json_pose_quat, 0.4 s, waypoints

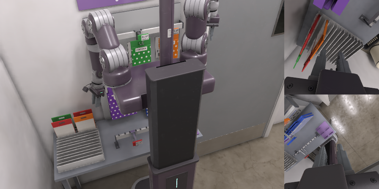R 244 -375 622, 0 -1 -100, -50 -87 0, 26. L 333 301 286, -3 25 -97, -93 -36 -6, 26. Base. Camera -819 320 1184, 76 -21 -61, -31 -95 -6
{"right": {"position": [0.244, -0.375, 0.622], "rotation": [0.003, 0.966, -0.258, 0.002], "gripper": 0.026}, "left": {"position": [0.333, 0.301, 0.286], "rotation": [0.096, -0.819, 0.559, 0.085], "gripper": 0.026}, "base": [0.000, 0.000, 0.000]}

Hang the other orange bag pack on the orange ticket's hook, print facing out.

{"left": {"position": [0.355, 0.349, 0.227], "rotation": [0.121, -0.698, 0.704, 0.051]}}
